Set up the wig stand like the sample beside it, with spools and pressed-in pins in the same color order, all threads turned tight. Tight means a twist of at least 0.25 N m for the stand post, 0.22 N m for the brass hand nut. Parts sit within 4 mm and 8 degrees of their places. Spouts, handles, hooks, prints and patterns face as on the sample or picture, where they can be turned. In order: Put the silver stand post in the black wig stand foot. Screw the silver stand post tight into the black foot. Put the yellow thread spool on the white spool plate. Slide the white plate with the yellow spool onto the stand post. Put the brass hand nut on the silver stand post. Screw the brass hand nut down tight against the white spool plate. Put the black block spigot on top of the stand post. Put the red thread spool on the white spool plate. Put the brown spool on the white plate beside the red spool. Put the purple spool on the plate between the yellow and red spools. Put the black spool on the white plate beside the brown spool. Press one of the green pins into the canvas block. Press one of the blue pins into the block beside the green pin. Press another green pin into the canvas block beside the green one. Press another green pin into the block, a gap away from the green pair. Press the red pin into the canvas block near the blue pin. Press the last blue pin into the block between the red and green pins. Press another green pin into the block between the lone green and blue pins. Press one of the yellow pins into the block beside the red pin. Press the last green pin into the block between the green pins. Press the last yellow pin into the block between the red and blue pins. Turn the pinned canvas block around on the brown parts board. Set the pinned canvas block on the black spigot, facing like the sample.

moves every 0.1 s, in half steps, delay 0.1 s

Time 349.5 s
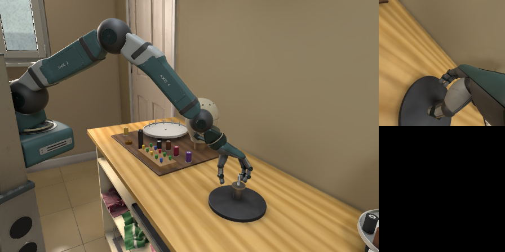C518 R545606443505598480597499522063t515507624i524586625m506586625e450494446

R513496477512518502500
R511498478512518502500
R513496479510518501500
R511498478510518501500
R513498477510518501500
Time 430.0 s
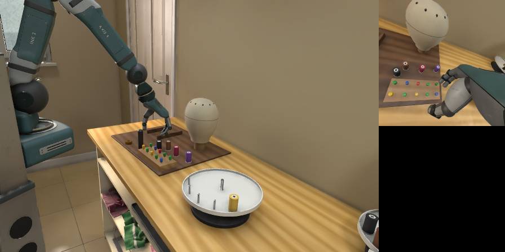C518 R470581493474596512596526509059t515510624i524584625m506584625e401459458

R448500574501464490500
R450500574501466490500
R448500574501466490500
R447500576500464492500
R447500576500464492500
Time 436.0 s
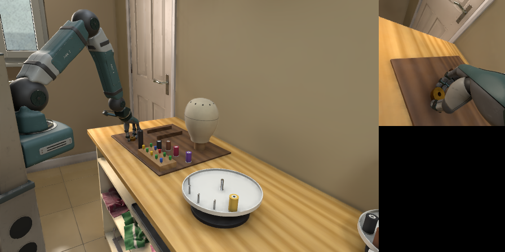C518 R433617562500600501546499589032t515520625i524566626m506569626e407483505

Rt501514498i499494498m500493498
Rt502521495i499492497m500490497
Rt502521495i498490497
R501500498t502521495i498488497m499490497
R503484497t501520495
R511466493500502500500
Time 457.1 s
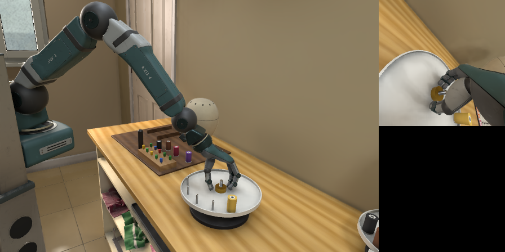C518 R531601425504597476599500516042t516519624i524576625m506575625e442485439

Ri500495500m500495500
Rt499503500i500494500m500495500
R500502500502502501500t499503500m500501500
R499502497506506502500t500504500i500495500m500501500
R499502497510512503500t500504500i500494500
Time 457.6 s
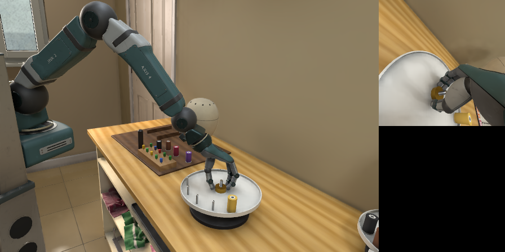C518 R531601425504597476599499516033t515523624i524570626m506571626e442485439

R499502496512516502500t500504500i500499500
R499502496516520501500t500501500
R499502496518524501500t501513497i499492498m500493498
R502502494518526501500t503526491i498484495m499486495
R500502494519526500500t505536485i497478493m499481493
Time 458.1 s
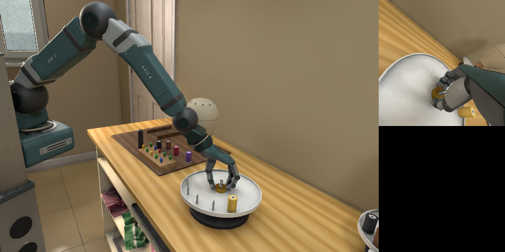C518 R531601425500599487600500501029t515527624i524569626m506572625e442485438

R500502494518526497500t504532487i497482494m499484494
R498502493518526497500t504534485i497481493m500482493
R498502493518526497500
R497502495518526497500
R497502495511516497500
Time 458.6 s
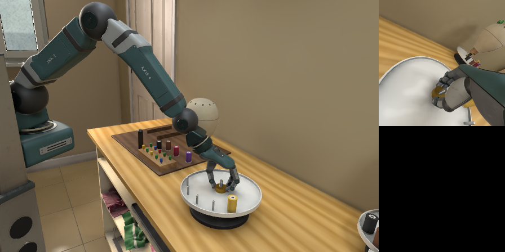C518 R531602425501600503598500478025t516528624i525567625m507570624e442485437

R499502497
hold
hold
R498502499509512499500
R498500499516524495500
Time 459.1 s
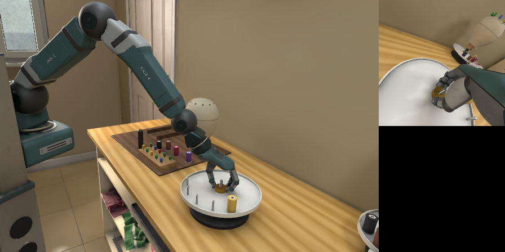C518 R531602425503600508596500471025t515528624i525567625m507570624e442485436

R497500497519528491500
R497500497520528489500
R497500497520528489500
R497500497520526489500
R497500497513518493500
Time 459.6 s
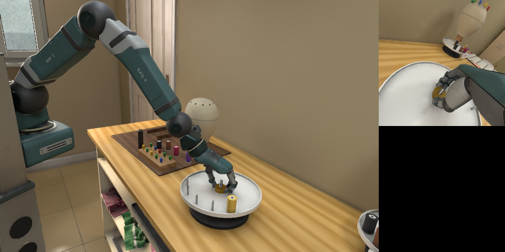C518 R531601425514596522586499449025t514528624i525567625m507570624e441485436

hold
R498500499503504499500t507534485m498482494
hold
hold
R500500500500500500500
hold
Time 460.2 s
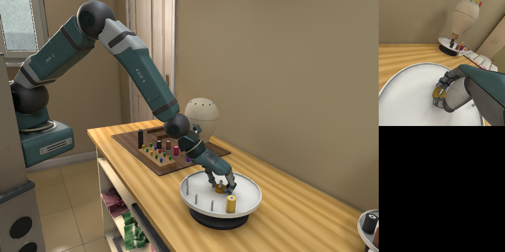C518 R531601425517595525583500444025t513529624i525566625m507571624e441485436

Rt509534485
hold
Rt507530489i497484495m499485496
Rt503513496i498493498m500493498
Rt500499500i500501500m500501500
Rt500497500i500503500m500503500
Rt500496500i500505500m500504501
Rt501489500i499509500m500509501
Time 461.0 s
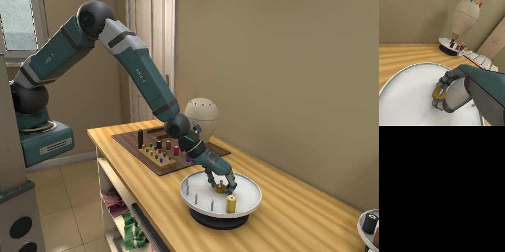C518 R531601424517595525583500445030t513526624i525569626m507573624e441485436

Ri499509499m500511501
Rt501494501i499505500m499511501
R499500502t501499500i500501500m499509501
hold
Ri500499500
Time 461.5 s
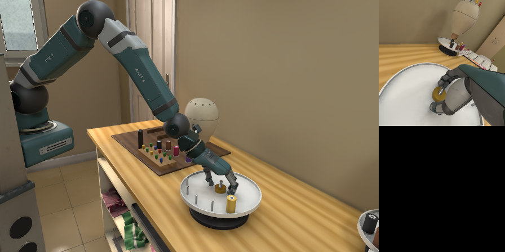C518 R531601424517595525583500444049t514517624i524577625m506584625e441484435

R502500501493492502500
R501500503486482504500m500501501
R501500503480474504500m500499501
R501500504477472506500m501497500
R501500504477472506500m501495500
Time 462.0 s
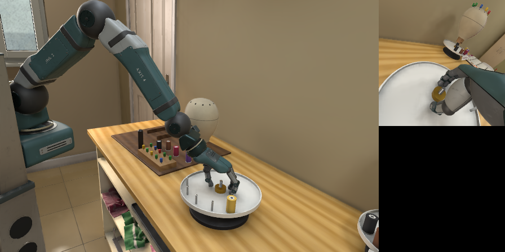C518 R531601424512598517590497456049t515518624i524577625m506586626e441484436

R501500504479472506500m500493499
R501500504479472506500m500493500
R501500504479472506500
R499500502480472504500m500497500
R499500502480472504500
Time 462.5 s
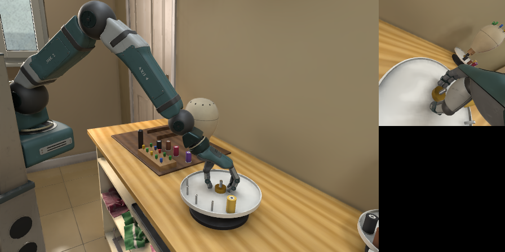C518 R531601425504600500598496481044t515518624i524577625m506577626e441485437

R499498504480472504500
R499500504480472504500
R499500504480472504500
R499502502479472506500
R499500502486480504500
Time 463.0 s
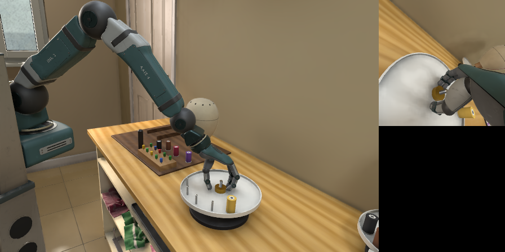C518 R530601425503598482600498506044t515518624i524577625m506576625e441484438

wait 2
R500502500500500500500
Rt500503500i500496500m500496500
Rt500504500i500495500m500495500
Rm500495500
Rt500503501i500495500m500500499
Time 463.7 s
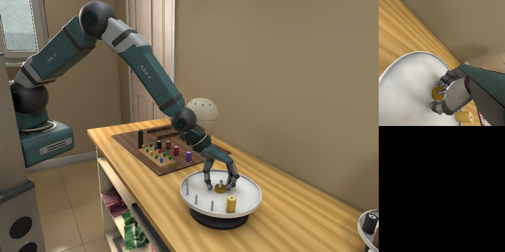C518 R530601425503598478599500513040t515519624i524575625m506574626e442485438

Rt500503500i500495500m500500499
Rt500503500i500495500
Rt500505500i500499500
R498502499m500500501
Rt500504500
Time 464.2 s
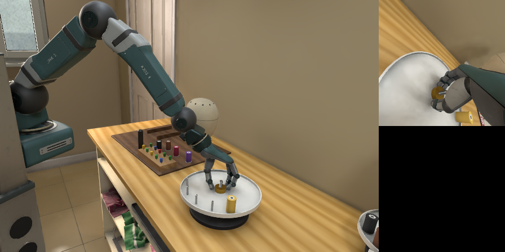C518 R531601425503598478599500513034t515524624i524571626m506574625e442485438

Rt500504500
Rt500499500m500499500
Rt501511497i499493499m500493498
Rt503525491i498486496m499486495
Rt504537484i498479494m499481493
Rt504535484
Rt505535484m500482493
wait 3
R501502498506508502500
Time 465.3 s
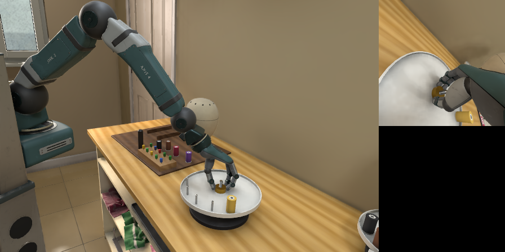C518 R530601425503598478599500513026t515530624i525569625m506572625e442484438

R501502496516520503500
R501502496520528502500
R501502496523530501500
R501502496521530498500
R500504494521532498500t510535484
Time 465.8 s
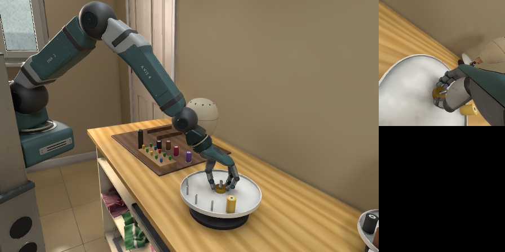C518 R530601425500600492600500493026t510529623i525568625m507572625e442485438

R500504494522532496500
R500502494522530496500
R499502496515522498500t514535484
hold
R501502498
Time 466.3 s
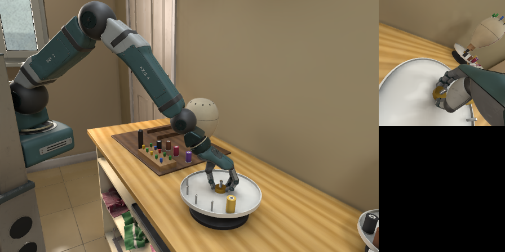C518 R530601425502600507596500472025t508530623i525568625m507573624e442485437

Rt516535484i496482494m498481494
hold
R501502498508510496500
R501500498514522494500t517535484i496481494
R501500496519528491500
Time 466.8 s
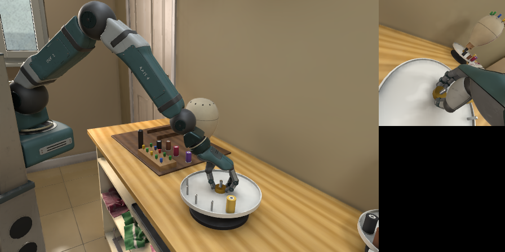C518 R530601425504599510595500468025t509530623i525569625m506572624e442485437

R501500496521530492500
R501500496514522494500t518535483i496480493
R501500496508512496500
hold
Rt519535483
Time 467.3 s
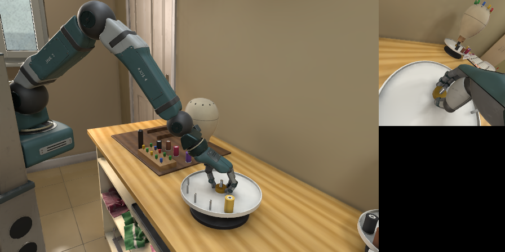C518 R531601425511597520589500453025t510530623i525569626m506572624e441485436

hold
hold
hold
R499498496
Rt518535483i495478492
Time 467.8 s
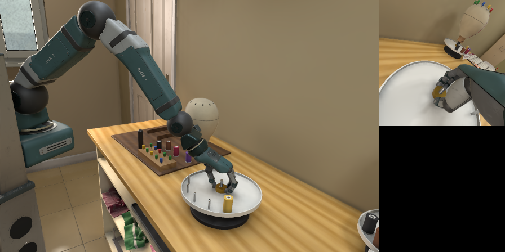C518 R531601425511597520589500453026t512530623i525569626m506572624e441485436

hold
hold
hold
Ri497478492m500483495
hold
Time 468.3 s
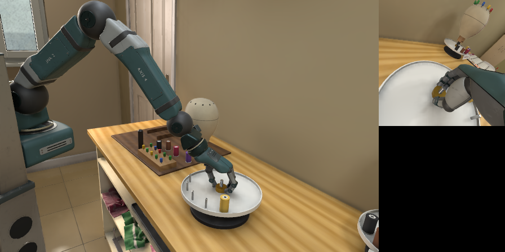C518 R531601425511597520589500453026t515530624i524570626m505571624e441485436

hold
hold
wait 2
Rt510528489i497482495m500488497
R499496497t504510498i499494499m500496499
Rt500499500i500501500m500501500
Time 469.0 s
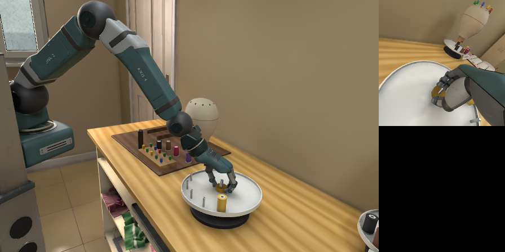C518 R531601425511597520588499453026t517529624i524570626m505571625e441485436

R499492497t500497500i500503500m500503500
R499476497t500496500i500505500m500505500
R499456497t500486499i499510499m500512500
R498434499t499487500i499506499m501508500
R496420505500498500500t499491500m501502500
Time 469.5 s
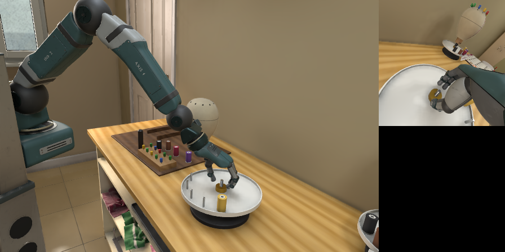C518 R531595425512597520588500452044t517520624i524578626m505579625e439482436

R480426530497492501500
R459446558497486501500
R442472578495480503500
R437488587495478503500
R436498593495476503500
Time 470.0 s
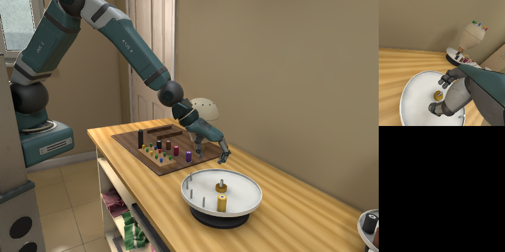C518 R522581436509598518593499462050t516514624i524580625m506579625e427471441

R435500595495476503500
R433500594495474503500
R433500594496472501500
R433500594496472501500
R435500595496470501500
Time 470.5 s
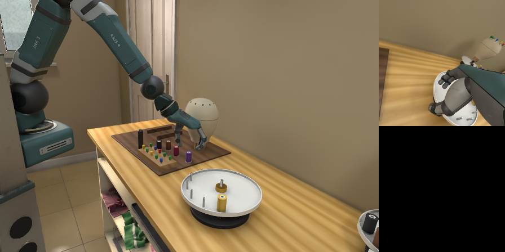C518 R505581459504599515599498484050t516514624i524580625m506579625e416464449

R435500595495470503500
R434500597496468501500
R434500597496468501500
R433500596496466501500
R433500596496466501500
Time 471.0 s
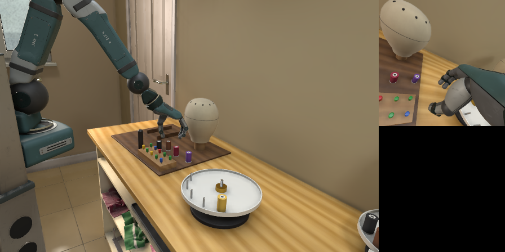C518 R488581482500599510599498512050t516514624i524580625m506579625e407461455

R432500598496466501500
R432500598496464501500
R433500596496464499500
R433500594496464499500
R433500594496464499500
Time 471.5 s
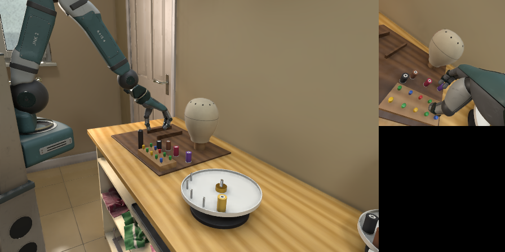C518 R471581505499600505591499542050t516514624i524580625m506579625e401459460

R433500594496464499500
R433500594496464499500
R434506593496466499500
R435516589499468497500
R447532571499474497500
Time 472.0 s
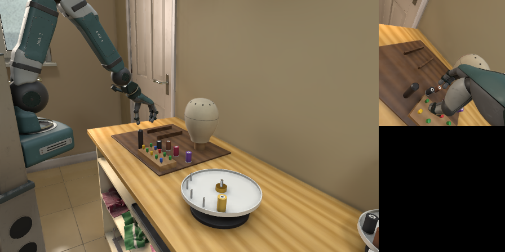C518 R455582526499600501573500568050t516514624i524580625m506579625e398459466

R463544551498482499500
R480546530500490500500
R491540514
R495524503
hold
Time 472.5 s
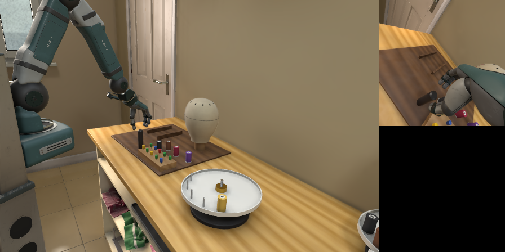C518 R449592535500600500565500576050t516514624i524580625m506579625e402464476

hold
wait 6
R501500503
hold
R501500503
hold
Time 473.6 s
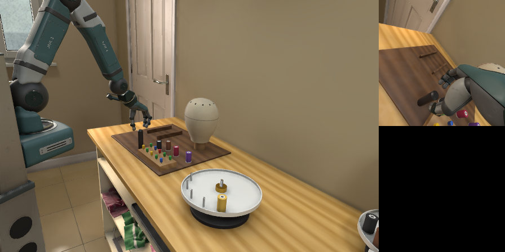C518 R448592535500600500565500576050t516514624i524580625m506579625e403464477

hold
R500516500t499505500i500495500m500496500
R502534501
R502546501t500505500m500496500
R502548501t500504500i500496500m500496500
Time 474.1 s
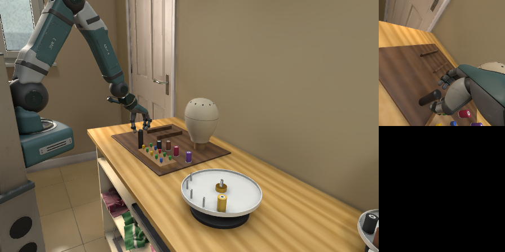C518 R449597536500600500565500576043t515518624i524576625m506575625e405466479

R500540500t500504500i500496500m500496500
R500532500i500496500m500496500
R500518500t500504500i500496500m500496500
Rt500504500i500496500m500496500
Rt500504500i500496500m500496500
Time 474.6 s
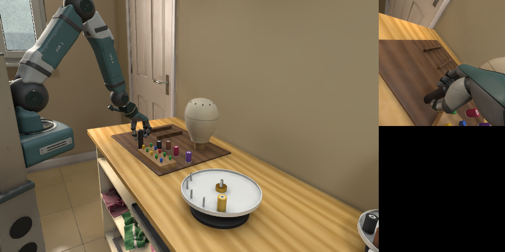C518 R449605536500600500565500576032t515523624i524570625m506570625e410471486

Rt500504500i500496500m500496500
Rt500504500i500496500m500496500
Rt500504500i500496500m500496500
Rt500504500i500496500m500496500
Rt500501500i500496500m500496500
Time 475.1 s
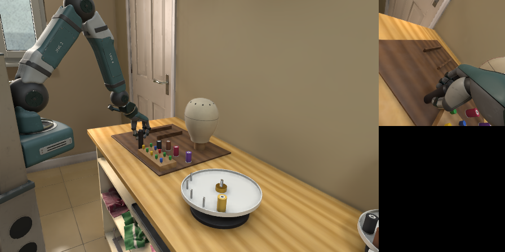C518 R449605536500600500565500576021t515528624i524564625m506564625e410471486

Ri500501500m500501500
Rt501514496i499495498m500495498
Rt503529490i498488496m500489495
Rt504537483i497482493m499483491
Rm499483491
Ri497481493m499482492
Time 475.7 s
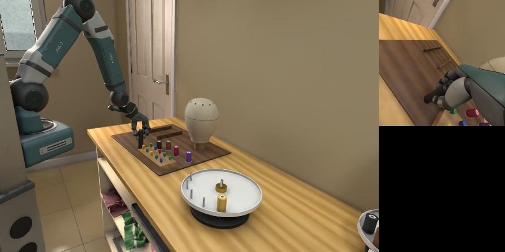C518 R449605536500600500565500576016t516532624i523563625m506563625e410471486

Ri498480492m500482492
hold
R500496500
R503482497500502500500
R507464490500504500500
